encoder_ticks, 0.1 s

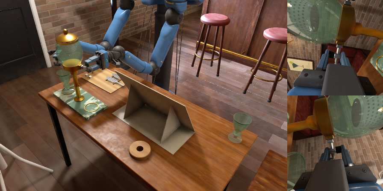R joints -3 36 84 59 -49 -138, 779 -37 995, 73 68 0, 1 0 100, 38. L joints -13 18 114 -23 -45 -73, 700 136 995, 100 5 0, 0 0 -100, 38. Torso joints 477. Base. Camera 1250 1024 1551, -60 -54 -59, -68 73 2
2015,2456,3005,2721,1496,482,38,1900,2256,3349,1786,1536,1213,38,477,0,0,2048

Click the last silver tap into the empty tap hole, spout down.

2015,2455,3008,2721,1494,481,26,1901,2256,3349,1788,1538,1212,62,477,0,0,2048
